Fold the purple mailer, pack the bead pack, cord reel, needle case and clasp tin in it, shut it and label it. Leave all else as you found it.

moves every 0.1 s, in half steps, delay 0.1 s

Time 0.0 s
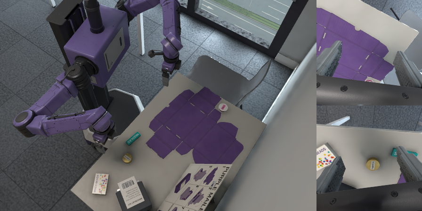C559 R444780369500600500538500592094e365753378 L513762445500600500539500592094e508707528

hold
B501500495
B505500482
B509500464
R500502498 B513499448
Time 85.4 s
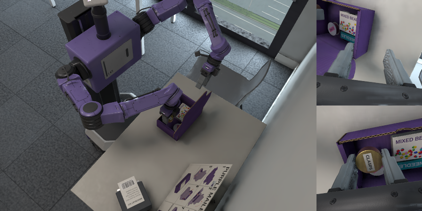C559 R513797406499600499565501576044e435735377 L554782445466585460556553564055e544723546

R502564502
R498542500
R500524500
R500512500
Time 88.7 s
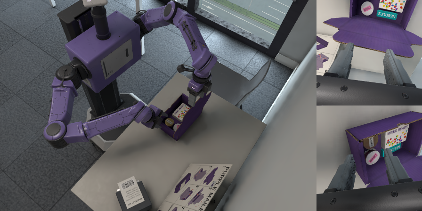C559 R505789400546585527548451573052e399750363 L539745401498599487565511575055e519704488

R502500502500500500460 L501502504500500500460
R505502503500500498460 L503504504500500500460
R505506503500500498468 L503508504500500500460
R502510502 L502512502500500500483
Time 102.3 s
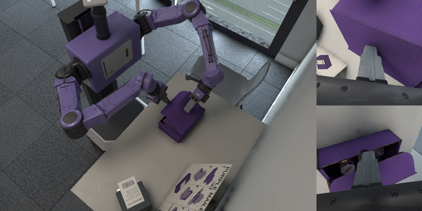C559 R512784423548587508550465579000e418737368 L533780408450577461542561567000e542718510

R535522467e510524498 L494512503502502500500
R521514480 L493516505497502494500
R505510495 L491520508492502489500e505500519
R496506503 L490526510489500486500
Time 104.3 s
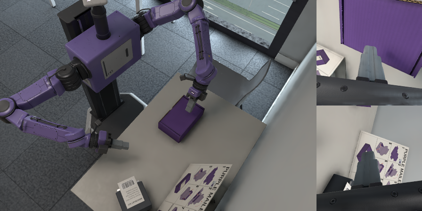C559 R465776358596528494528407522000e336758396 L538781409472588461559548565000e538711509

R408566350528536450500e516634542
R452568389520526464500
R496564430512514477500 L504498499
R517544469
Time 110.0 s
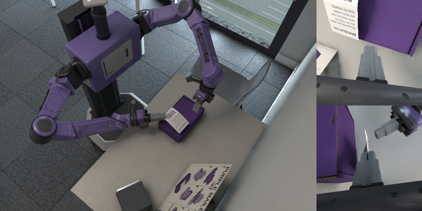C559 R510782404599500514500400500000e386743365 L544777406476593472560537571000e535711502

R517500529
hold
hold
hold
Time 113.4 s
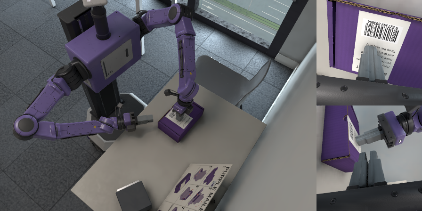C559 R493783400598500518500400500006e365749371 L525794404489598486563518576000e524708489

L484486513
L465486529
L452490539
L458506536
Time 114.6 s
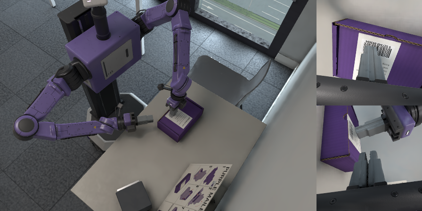C559 R494783400598500518500400500006e365749371 L518790410489598486563518576000e521701495

hold
hold
hold
R492482491500500500540 L521452527500500500540e511486539
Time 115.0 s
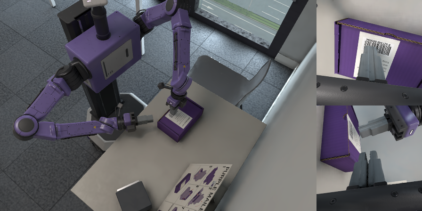C559 R494783400598500518500400500006e365749371 L518789410489598486563518576000e521701495

R484466480500500500540 L544410555498500498540e516472578
R477450474500500500540 L575398592495500497540
R473446474500500500528 L595418621493500495540
R475444472 L610444639491500496500
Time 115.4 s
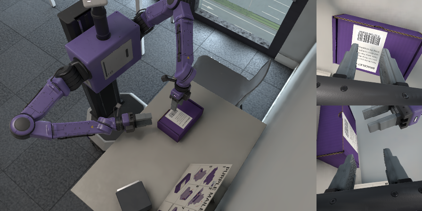C559 R492779398598500518500400499050e360751374 L523779417490598485563518576040e523697505

R476448470 L611460641491502496500e530506657
R481456471 L595472619491502496500e526516634
R484468477 L569482591e518518598
R489482484 L540490556e508514557
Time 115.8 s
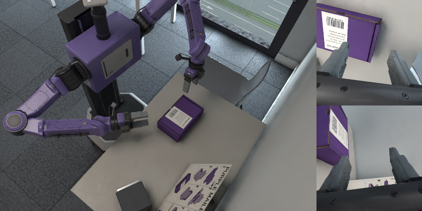C559 R488771394598500518500400500070e351757380 L540770438492598480563521574070e527697529

hold
L508500509
hold
hold
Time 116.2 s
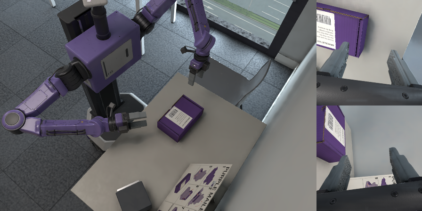C559 R486768392598500518500400500070e349757382 L545769445493597478564521574070e528699537

hold
hold
hold
hold
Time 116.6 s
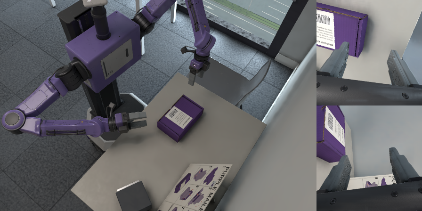C559 R486768392598500518500400500070e349757382 L546769445493597479564521574070e528699536

hold
hold
hold
hold
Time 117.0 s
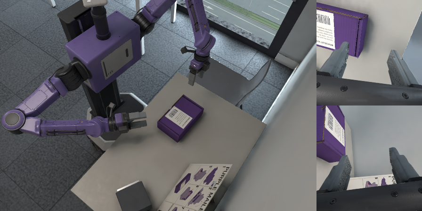C559 R486768392598500518500400500070e349757382 L546769445493597479564521574070e528699536

done
